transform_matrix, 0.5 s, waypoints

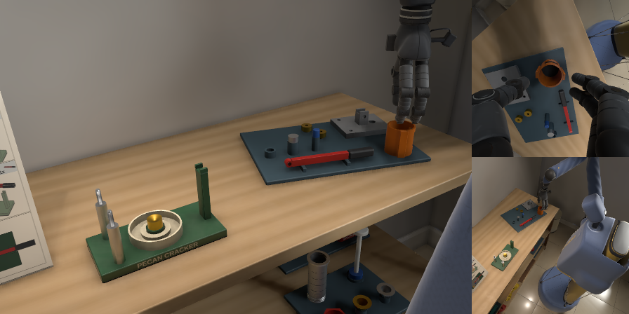R 564 -269 121, -1 1 -100, -83 56 1, 78, tips 0 -51 176, 15 49 178, -15 49 178. Camera -74 464 481, 79 -40 -46, -47 -88 -4
matrix: -0.561 -0.828 -0.006 0.564 -0.828 0.561 0.007 -0.269 -0.002 0.008 -1.000 0.121; gripper: 0.078; thumb: 0.000 -0.051 0.176; index: 0.015 0.049 0.178; middle: -0.015 0.049 0.178

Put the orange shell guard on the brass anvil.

matrix: -0.563 -0.827 -0.006 0.564 -0.827 0.563 -0.008 -0.275 0.010 0.001 -1.000 0.110; middle: -0.015 0.050 0.178
